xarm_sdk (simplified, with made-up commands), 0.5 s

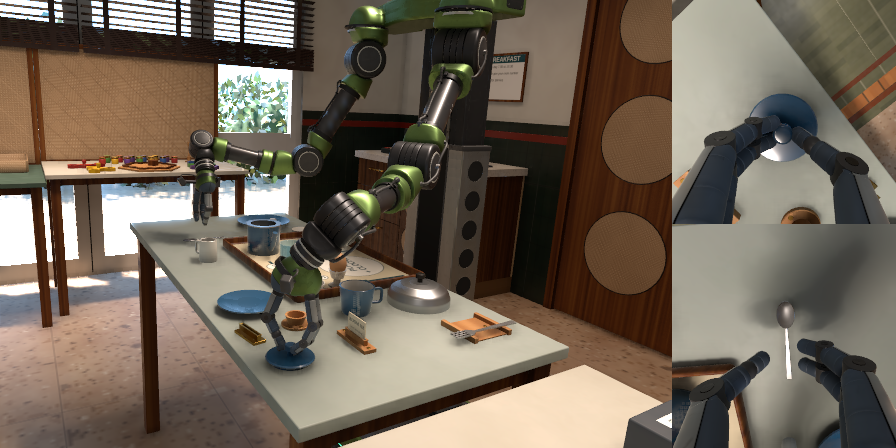R 595 -321 74, 8 -1 -100, 2 -100 2, 30, tips 0 -24 146, 12 23 147, -12 23 147. L 685 515 35, 15 15 -98, 71 -71 0, 12, tips 0 16 146, 12 -13 147, -12 -14 147. Base. Camera 1059 1275 448, -50 -84 -23, -86 50 5
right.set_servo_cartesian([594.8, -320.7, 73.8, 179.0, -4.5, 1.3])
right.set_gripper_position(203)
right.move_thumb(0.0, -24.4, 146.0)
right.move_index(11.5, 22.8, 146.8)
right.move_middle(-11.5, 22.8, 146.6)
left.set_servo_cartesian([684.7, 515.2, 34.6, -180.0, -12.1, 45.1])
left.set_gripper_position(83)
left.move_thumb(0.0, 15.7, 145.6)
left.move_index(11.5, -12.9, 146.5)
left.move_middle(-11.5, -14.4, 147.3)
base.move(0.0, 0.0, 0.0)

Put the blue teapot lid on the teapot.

right.set_servo_cartesian([595.2, -326.7, 39.7, 179.8, -0.2, 0.0])
right.set_gripper_position(201)
right.move_thumb(0.0, -24.5, 145.9)
right.move_index(11.5, 22.8, 146.7)
right.move_middle(-11.5, 22.4, 146.5)
left.set_servo_cartesian([684.5, 515.5, 34.7, -180.0, -12.1, 45.1])
left.set_gripper_position(0)
left.move_thumb(0.0, 7.7, 142.6)
left.move_index(11.5, -8.2, 144.5)
left.move_middle(-11.5, -7.4, 144.3)
base.move(0.0, 0.1, 0.0)
